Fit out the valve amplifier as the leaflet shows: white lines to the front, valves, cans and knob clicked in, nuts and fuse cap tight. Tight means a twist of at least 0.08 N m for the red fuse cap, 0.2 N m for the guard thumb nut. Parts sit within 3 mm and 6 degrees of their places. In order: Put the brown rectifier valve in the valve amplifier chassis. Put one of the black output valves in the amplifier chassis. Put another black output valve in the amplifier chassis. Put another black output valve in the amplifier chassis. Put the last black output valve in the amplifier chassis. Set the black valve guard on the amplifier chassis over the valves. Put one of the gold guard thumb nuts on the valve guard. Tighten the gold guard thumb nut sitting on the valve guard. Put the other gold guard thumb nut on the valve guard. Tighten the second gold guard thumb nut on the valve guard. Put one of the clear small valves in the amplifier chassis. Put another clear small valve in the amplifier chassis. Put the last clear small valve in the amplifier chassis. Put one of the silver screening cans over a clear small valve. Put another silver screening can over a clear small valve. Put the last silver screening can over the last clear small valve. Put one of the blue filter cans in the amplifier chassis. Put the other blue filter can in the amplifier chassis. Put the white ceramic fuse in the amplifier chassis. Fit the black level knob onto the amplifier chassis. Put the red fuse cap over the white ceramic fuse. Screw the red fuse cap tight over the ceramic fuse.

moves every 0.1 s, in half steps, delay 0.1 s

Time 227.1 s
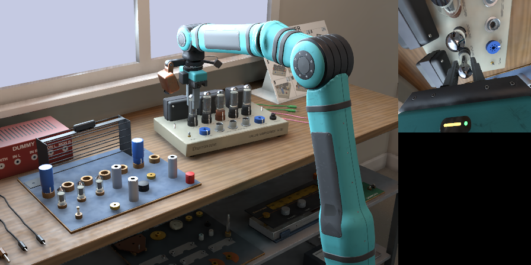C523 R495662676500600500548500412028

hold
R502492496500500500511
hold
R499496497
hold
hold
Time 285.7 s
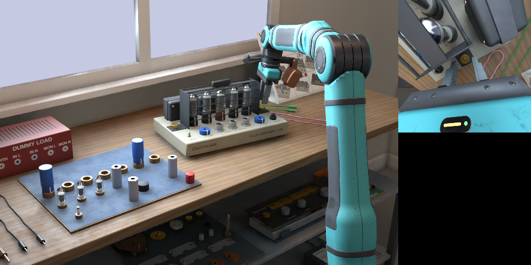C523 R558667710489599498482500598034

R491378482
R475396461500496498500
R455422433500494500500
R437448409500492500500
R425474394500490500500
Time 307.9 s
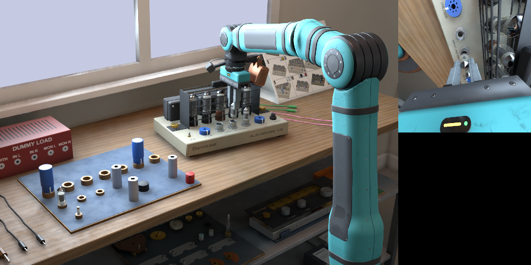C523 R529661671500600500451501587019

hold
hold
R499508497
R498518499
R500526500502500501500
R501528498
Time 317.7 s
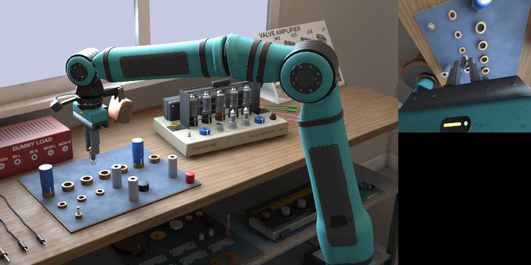C523 R432658580499600499440500580019

R603494600
R604494599501504498500
R605494601501504498500
R605494600500506500500
R604496598
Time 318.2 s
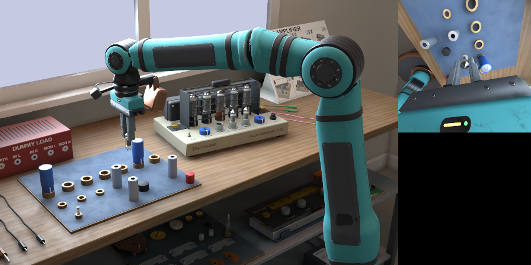C523 R453658601500600499442501582019

R604494599503504500500
R604496600503504499500
R603496601503506499500
R603494601
R603496599501504498500
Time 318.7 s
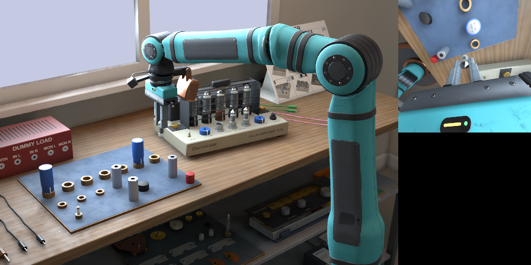C523 R475657623499600499445500584019

R602496599501504498500
R603496599501504498500
R605496600501506498500
R603494599
R603496600501504498500
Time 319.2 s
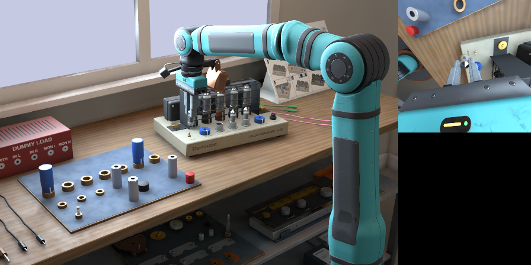C523 R497656644499600499448501586019

R600500597503504499500
R595506591503504499500
R574518571
R551528548501502498500
R526524524
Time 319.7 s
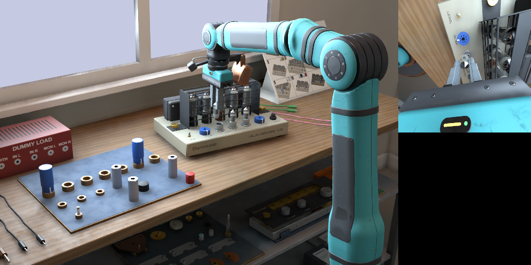C523 R516658662499600499450500587019

R511514509
hold
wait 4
R499498497
R498498495
hold
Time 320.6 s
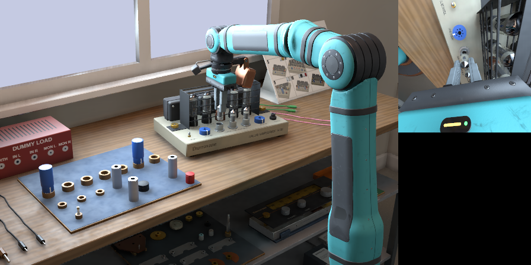C523 R518661665500600500451500587019

hold
hold
R499508497
R499518497
R499528497
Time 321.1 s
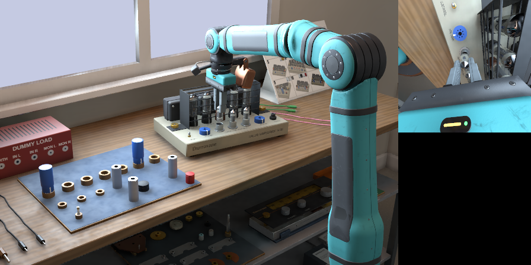C523 R518661664500600500451500587019

R501530498
R501530498
R501528498
R499524497
hold
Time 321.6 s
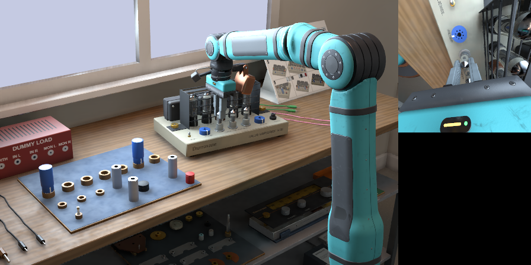C523 R518667664500600500451500587019

R499504497
R499496497
R501494498
hold
hold
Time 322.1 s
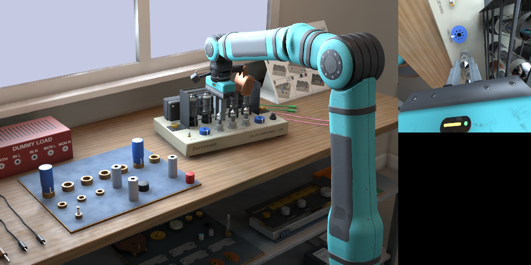C523 R517667664500600499451501587019

R499494497502500501521
hold
hold
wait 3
R502494497
R500474496
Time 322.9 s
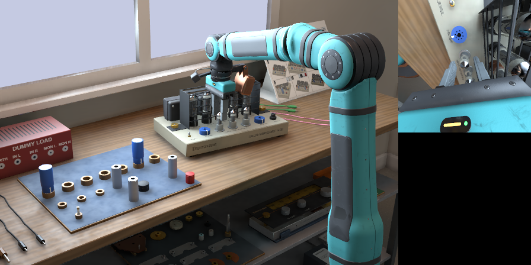C523 R517667664500600500451500587040

R497454489
R483446470
R469452446
R451474417
R440496395
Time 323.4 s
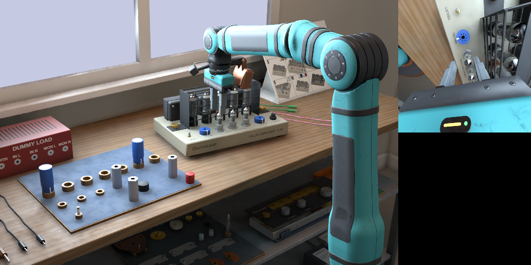C523 R516661662500600500451500587040

R434514385
R432522381
R432526381
R432528381
R433528379
